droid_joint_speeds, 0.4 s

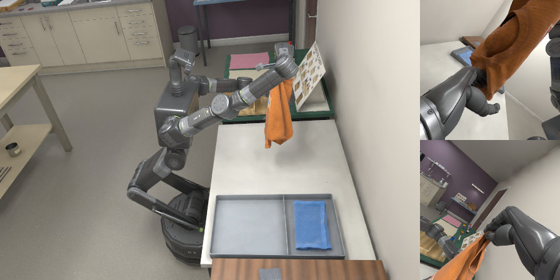R joints 125 8 -55 13 142 -96 -53, 538 -48 600, -6 71 -71, -6 70 71, 0, tips 13 41 124, 21 50 125, 2 48 126, -13 47 122, -28 49 109. L joints 76 30 -68 69 148 -72 0, 485 14 219, -79 -58 -21, -59 81 0, 55, tips 15 -12 124, 21 -82 125, 4 -82 126, -13 -82 122, -28 -85 109. Torso joints 227. Base. Camera 576 -1492 1305, -21 76 -61, 98 17 -13

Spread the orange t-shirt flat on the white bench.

[0.00, 0.00, 0.00, 0.00, 0.00, 0.00, 0.00, 1.00, 0.000, 0.000, 0.000, 0.000, 0.000, 0.000, 0.000, 0.000, 0.000, 0.000, 0.000, 0.000, 0.000, 0.000, 0.000, 0.00, 0.00, 0.00, 0.00, 0.00, 0.00, 0.00, 0.44, 0.000, -0.007, 0.000, 0.000, 0.005, 0.000, 0.000, 0.006, 0.000, 0.000, 0.005, 0.000, 0.000, 0.004, 0.000, 0.000, 0.000, 0.000, 0.000]
